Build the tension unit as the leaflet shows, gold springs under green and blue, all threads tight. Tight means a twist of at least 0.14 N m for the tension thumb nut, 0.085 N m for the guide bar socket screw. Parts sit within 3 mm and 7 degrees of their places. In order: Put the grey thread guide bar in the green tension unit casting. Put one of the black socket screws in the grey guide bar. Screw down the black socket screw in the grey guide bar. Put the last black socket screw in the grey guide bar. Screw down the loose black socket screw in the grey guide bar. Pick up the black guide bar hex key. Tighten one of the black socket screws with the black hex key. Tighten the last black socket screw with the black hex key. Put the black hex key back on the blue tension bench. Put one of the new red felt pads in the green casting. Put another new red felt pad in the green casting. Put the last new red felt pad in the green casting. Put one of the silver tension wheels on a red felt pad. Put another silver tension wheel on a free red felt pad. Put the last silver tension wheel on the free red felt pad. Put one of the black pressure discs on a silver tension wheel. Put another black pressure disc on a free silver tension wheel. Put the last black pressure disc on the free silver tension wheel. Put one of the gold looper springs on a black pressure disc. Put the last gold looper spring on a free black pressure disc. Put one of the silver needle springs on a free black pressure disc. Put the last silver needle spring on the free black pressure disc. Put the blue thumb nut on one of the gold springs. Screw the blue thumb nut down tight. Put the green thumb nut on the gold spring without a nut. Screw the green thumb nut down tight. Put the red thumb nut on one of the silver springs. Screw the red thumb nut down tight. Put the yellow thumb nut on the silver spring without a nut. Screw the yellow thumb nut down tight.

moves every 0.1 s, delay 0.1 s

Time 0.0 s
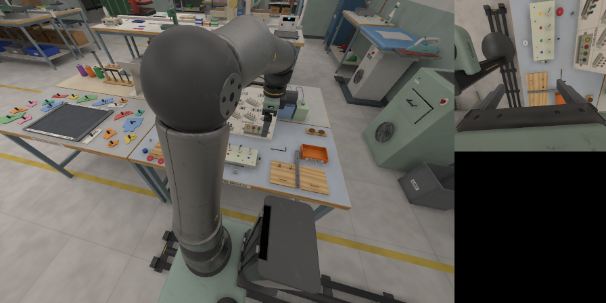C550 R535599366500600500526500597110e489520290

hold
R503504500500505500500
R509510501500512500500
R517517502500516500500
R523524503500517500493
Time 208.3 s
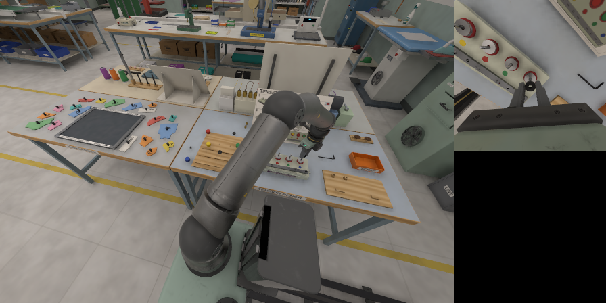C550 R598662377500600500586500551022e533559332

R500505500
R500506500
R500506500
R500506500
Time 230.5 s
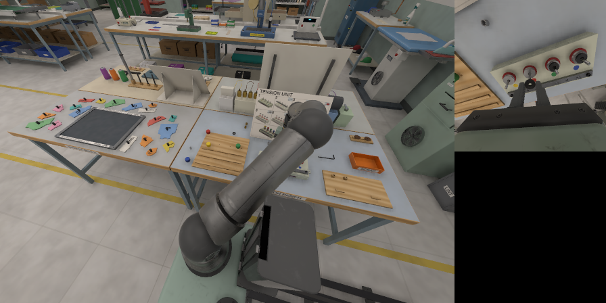C550 R569661383487597478587500451022e547564321

R501505500
R500506501
R500507500
R500506500
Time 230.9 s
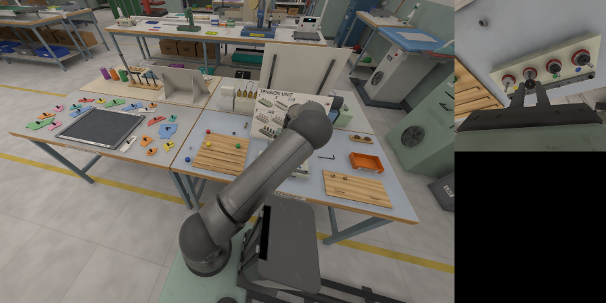C550 R569664383487597478587500451022e548565321

R500505500
R500505500
R500506500
R500506500
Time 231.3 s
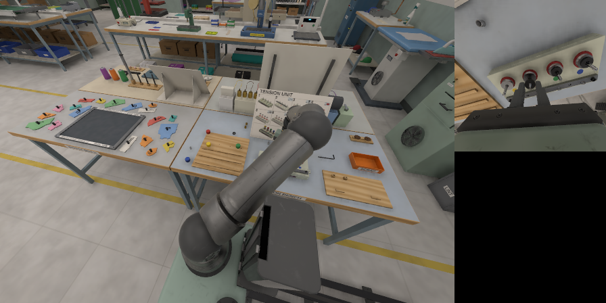C550 R569666383487597478587500451022e548566322

R500506500
R500505500
R500505500500500500515
R500504500500500500508
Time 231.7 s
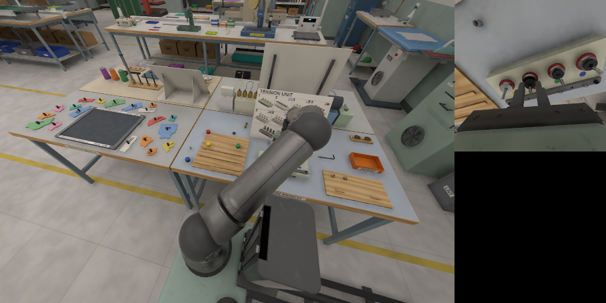C550 R569669383487597478587500451022e549567322

hold
hold
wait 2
R501488502
R502476505
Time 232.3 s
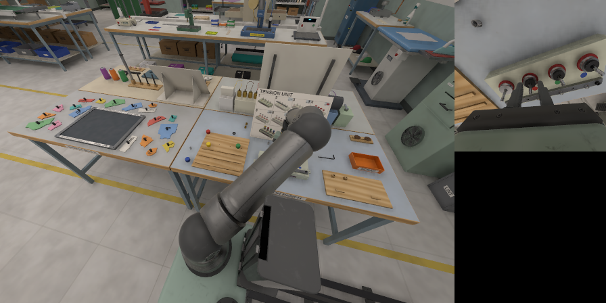C550 R569669383487597478587500451030e549568322

R499472508
R493475513501500500500e498496498
R482484523502500499500e503505501
R471493531503500498507e504513507
